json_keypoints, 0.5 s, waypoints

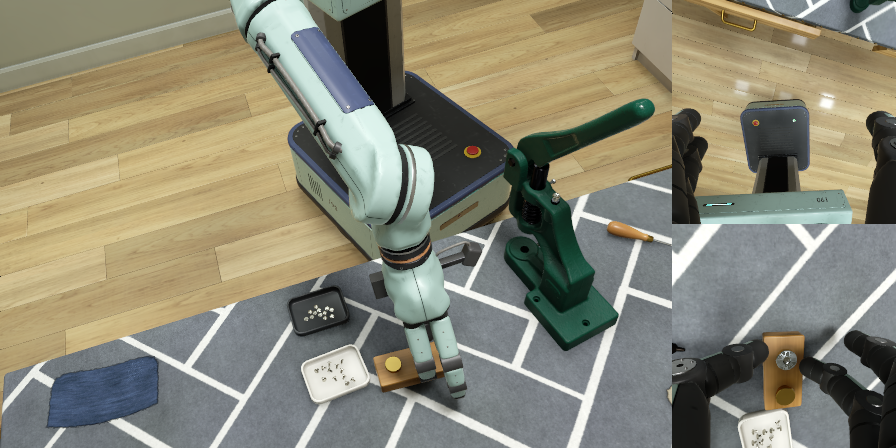R 769 -525 46, 22 1 -98, 89 -42 19, 51, tips 0 -26 175, 15 68 180, -15 27 178. L 526 -86 380, 0 0 -100, 0 -100 0, 152, tips 0 92 177, 15 -91 178, -15 -91 178. Camera 1073 -784 811, -56 28 -78, 57 81 -11
{"right": {"points": [743.0, -527.2, 162.9, 737.6, -510.5, 39.0, 800.9, -540.4, 52.7], "thumb": [0.0, -26.3, 175.1], "index": [15.2, 68.3, 179.9], "middle": [-15.2, 26.7, 178.0]}, "left": {"points": [525.6, -86.2, 500.1, 525.6, -172.3, 380.0, 525.6, 0.0, 380.1], "thumb": [0.0, 92.1, 176.6], "index": [15.2, -90.6, 178.0], "middle": [-15.2, -90.6, 178.0]}}

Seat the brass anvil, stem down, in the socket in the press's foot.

{"right": {"points": [723.1, -541.8, 179.5, 736.3, -515.0, 58.0, 794.5, -549.8, 77.1], "thumb": [0.0, -23.7, 176.2], "index": [15.2, 72.9, 179.9], "middle": [-15.2, 26.8, 177.9]}, "left": {"points": [525.4, -86.0, 500.3, 525.4, -172.2, 380.3, 525.4, 0.1, 380.3]}}
